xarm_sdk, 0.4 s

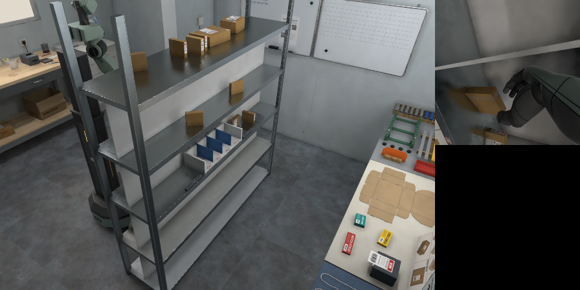R 278 -623 140, -59 -22 -78, 33 -95 3, 48, tips 19 23 148, 31 89 150, 8 90 150, -13 49 79. Base. Camera -1267 -1926 1440, 68 45 -58, 56 -83 1
arm.set_servo_cartesian([278.0, -623.2, 140.2, 178.1, 38.9, 17.8])
arm.set_gripper_position(352)
arm.move_thumb(19.1, 22.7, 148.5)
arm.move_index(31.0, 89.3, 150.2)
arm.move_middle(7.9, 89.7, 149.9)
arm.move_ring(-13.2, 48.5, 79.4)
base.move(0.0, 0.0, 0.0)

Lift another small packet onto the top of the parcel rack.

arm.set_servo_cartesian([264.2, -643.4, 107.9, 178.5, 39.5, 17.5])
arm.set_gripper_position(349)
arm.move_thumb(19.2, 22.7, 148.5)
arm.move_index(31.0, 88.5, 150.1)
arm.move_middle(7.9, 89.0, 149.8)
arm.move_ring(-13.2, 48.7, 79.2)
base.move(-0.1, 0.0, 0.0)
